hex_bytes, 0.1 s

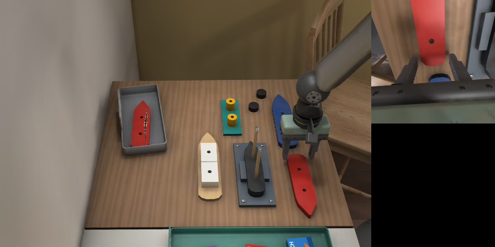R 278 890 815, 0 100 0, -100 0 -1, 58. Base. Camera 929, -1 69 72, 100 2 0

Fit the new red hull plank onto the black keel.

7FE802857800800800703800800800
